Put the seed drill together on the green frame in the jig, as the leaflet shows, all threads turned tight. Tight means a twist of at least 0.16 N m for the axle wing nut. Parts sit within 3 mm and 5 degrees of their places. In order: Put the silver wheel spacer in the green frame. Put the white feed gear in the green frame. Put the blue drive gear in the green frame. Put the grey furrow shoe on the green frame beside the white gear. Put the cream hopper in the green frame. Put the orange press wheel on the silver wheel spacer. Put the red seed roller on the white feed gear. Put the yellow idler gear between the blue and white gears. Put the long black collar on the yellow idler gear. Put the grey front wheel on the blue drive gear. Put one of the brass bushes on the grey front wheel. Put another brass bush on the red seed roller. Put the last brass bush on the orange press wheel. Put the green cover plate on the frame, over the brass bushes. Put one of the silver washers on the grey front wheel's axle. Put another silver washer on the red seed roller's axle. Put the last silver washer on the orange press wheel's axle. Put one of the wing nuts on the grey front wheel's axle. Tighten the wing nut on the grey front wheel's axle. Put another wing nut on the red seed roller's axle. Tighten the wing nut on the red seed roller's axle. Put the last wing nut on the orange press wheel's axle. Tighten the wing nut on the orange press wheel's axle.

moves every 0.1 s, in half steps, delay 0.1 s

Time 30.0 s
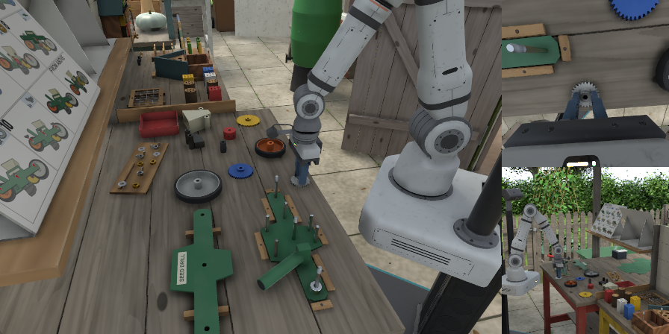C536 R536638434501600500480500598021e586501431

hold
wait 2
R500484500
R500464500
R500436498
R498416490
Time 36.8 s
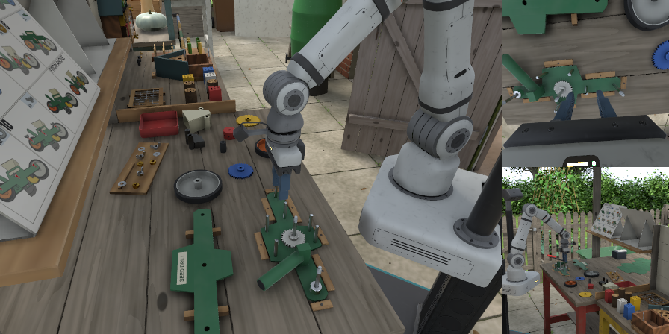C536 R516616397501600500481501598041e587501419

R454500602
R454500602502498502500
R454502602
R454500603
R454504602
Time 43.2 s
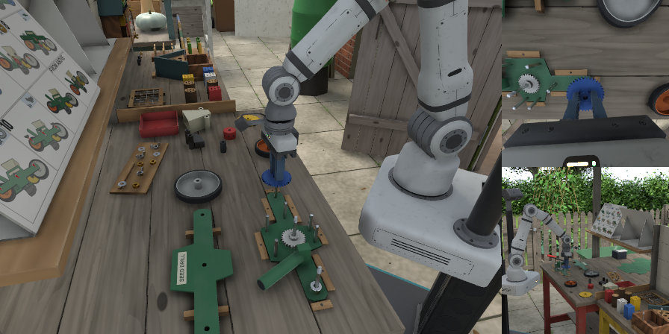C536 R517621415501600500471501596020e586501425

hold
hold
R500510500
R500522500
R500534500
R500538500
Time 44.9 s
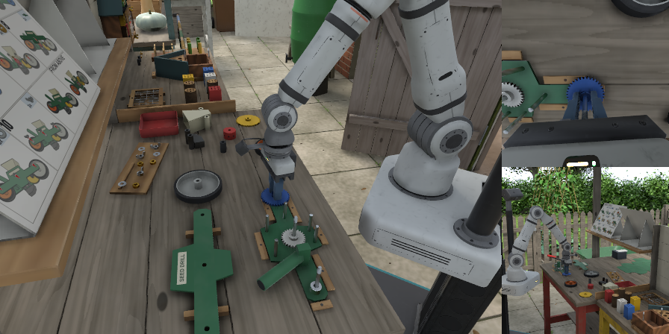C536 R517637415501600500471501596020e575506424

R500500500500500500500
hold
hold
hold
R502484500
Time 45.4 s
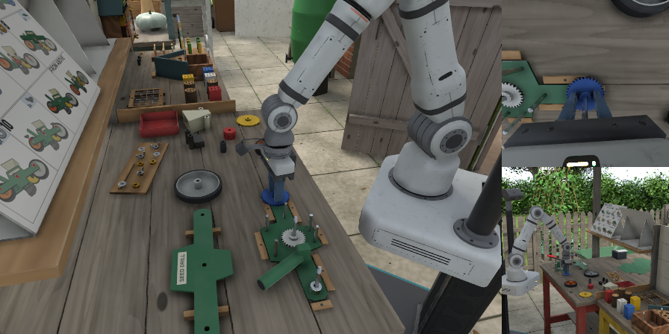C536 R517637415501600500471500596031e575506424

R502464500
R500442500
R500430500
R496428503
R492436510500500500540
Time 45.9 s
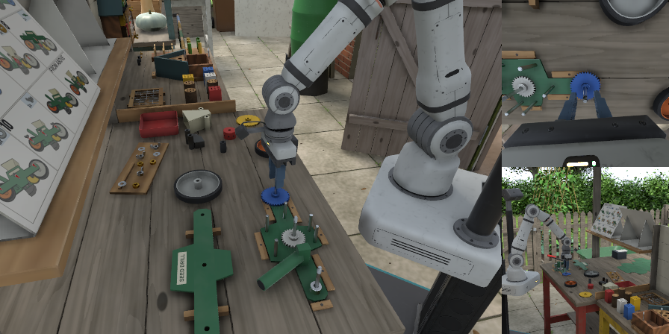C536 R517624415501600500471500596031e583502425

R473458528500500500540
R455484548500498500540
R436498566500496500534
R426500577
R423500581500498500500
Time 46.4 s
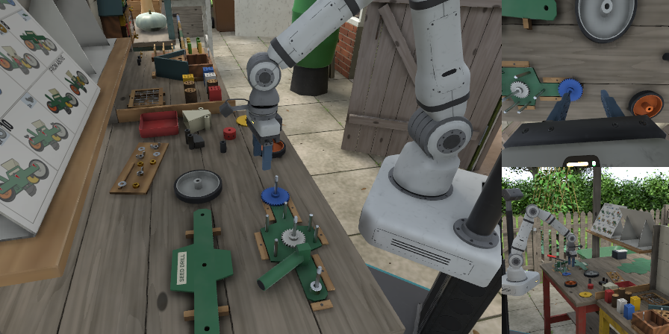C536 R506616427501600500470500595063e582502428

R423500583500496500500
R423500583
R423500581502496502500
R423500581502496502500
R423500581500496502500
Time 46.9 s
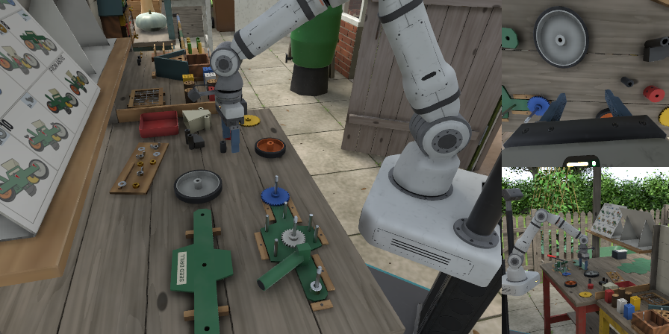C536 R486616449501600500466501594074e566510436

R421500584
R421500584500496500500
R423500581
R424502579502496502500
R430500574
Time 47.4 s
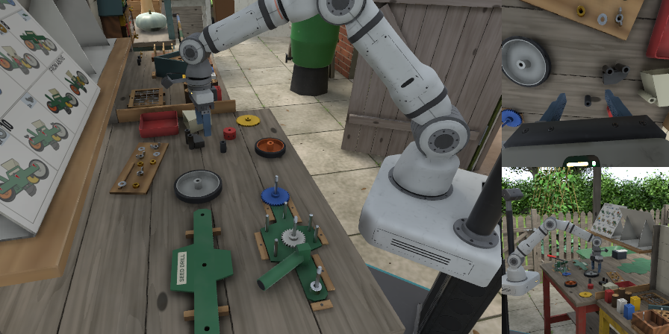C536 R464616470502600499464501593074e550524447

R438502566500498502500
R457512548500498502500
R473522528
R488520511
R495514503
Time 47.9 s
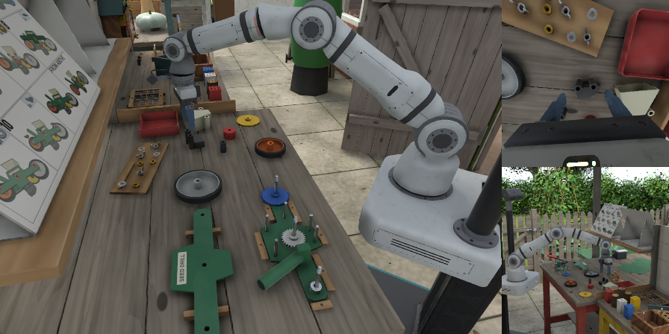C536 R452620483501600500462500592074e538540455

R500506500
R500502500
hold
hold
hold
R502510498500498500492
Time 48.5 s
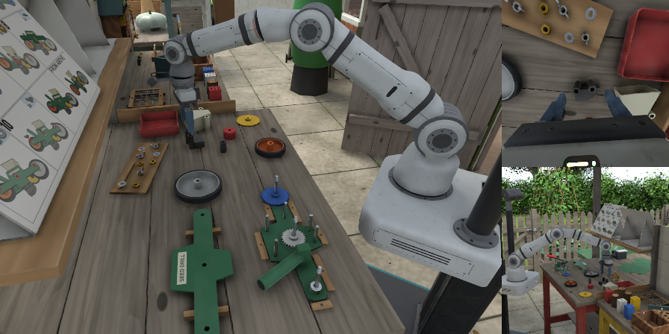C536 R452621484500600500462500592074e538541456

R500522498500496500500
R500534498
R500540498
R500536498
R500530500
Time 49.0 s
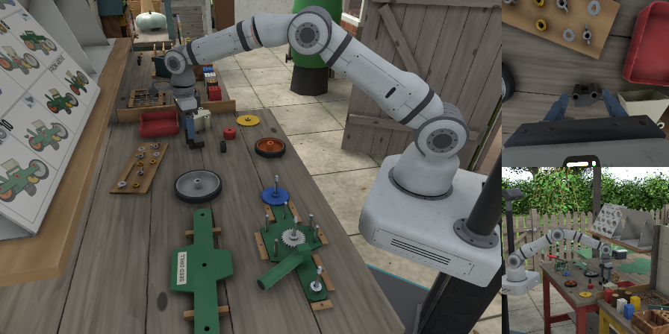C536 R452629483501600500460500592066e537543456

R500520500
R500512500
hold
hold
hold
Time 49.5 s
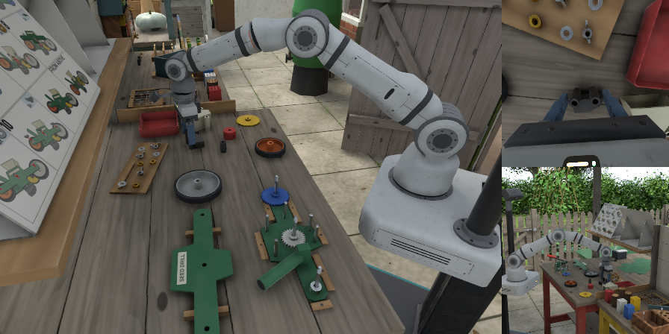C536 R451633483500600500460500592066e535545456

hold
R502500500500500500460
R502500500500500500460
R500498500500500500460
R500498500500500500460
R500500500500500500490
R500498500500500500490
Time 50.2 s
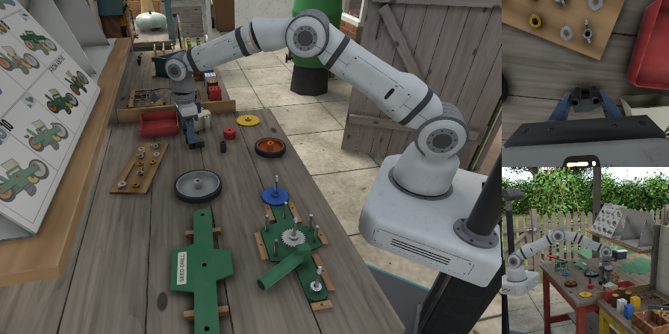C536 R452633483501600500460500592053e536545456

R500498500500500500490
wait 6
R502498500
hold
hold
hold
R500480500
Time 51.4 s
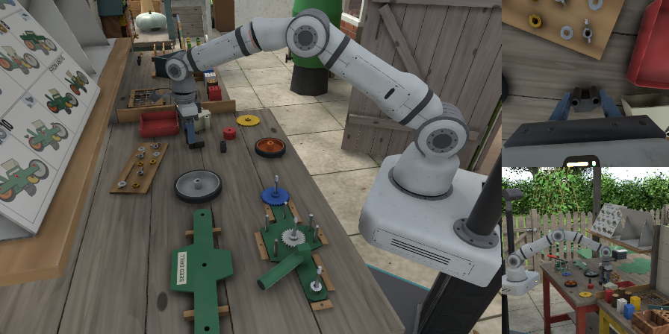C536 R452633483500600500460500592053e536545456

R500460500
R504430497
R508410490
R526408468
R546426444500502500500
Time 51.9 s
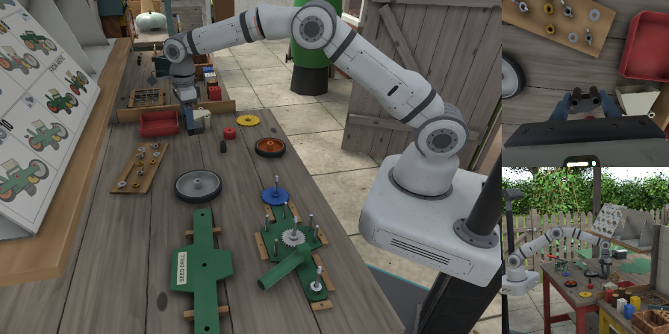C536 R453617482500600500460500592053e539540455

R562456424500504500500
R570482414500506498500
R574496411500506498500
R572498412500504500500
R574498411500504500500
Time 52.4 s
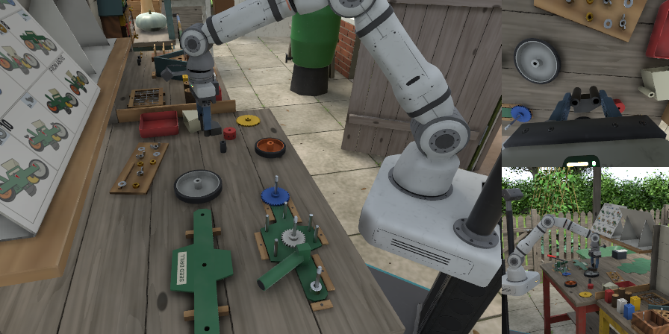C536 R470609461500600500464500593053e554520444

R574498411500506498500
R571498410
R571500410498504498500
R574500411498506500500
R574498411500506500500
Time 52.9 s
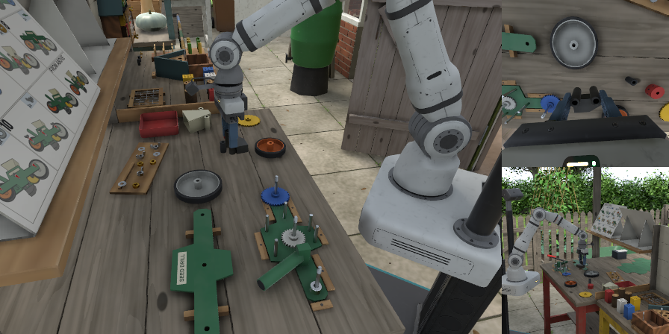C536 R490610437500600500468500595053e570508433

R574498411500504498500
R571498410500504498500
R572498412500506498500
R571498410
R571498410498504500500
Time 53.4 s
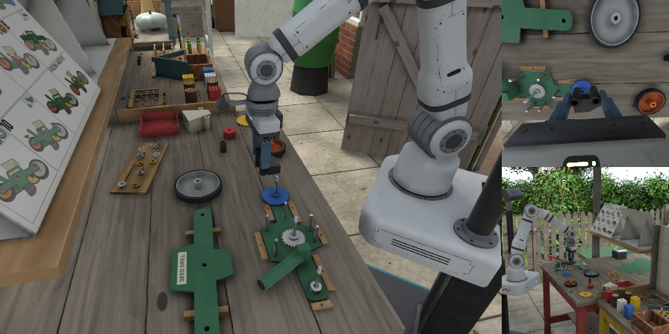C536 R509609413500600501473499596053e585501426

R572498412498506500500
R574498411
R572500412500504498500
R565504417500504498500
R556510427500504498500
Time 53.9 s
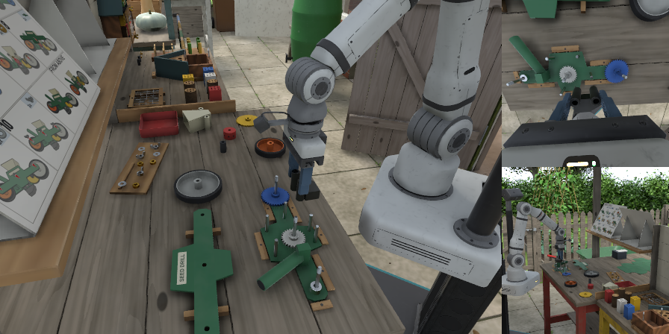C536 R529610390500600501477499597053e598498421

R537522452
R519532474
R506528489
R501518496
hold
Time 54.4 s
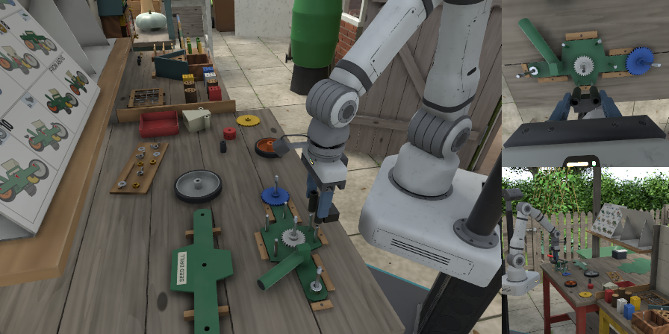C536 R536616381501600501478499598053e598498418

hold
hold
hold
R500498500500502500500
hold
hold
